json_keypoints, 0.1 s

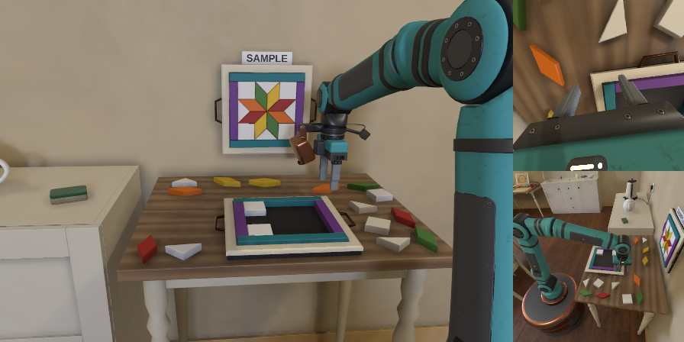R 693 -174 74, 0 1 -100, -97 23 0, 70. Base. Camera -121 414 424, 86 -39 -31, -41 -91 1
{"arm": {"points": [692.3, -175.1, 194.0, 736.3, -184.4, 74.0, 648.7, -163.3, 74.0]}, "base": [0.0, 0.0, 0.000]}

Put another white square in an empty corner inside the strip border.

{"arm": {"points": [688.6, -251.2, 193.1, 732.5, -260.0, 73.0, 644.3, -241.6, 73.2]}}
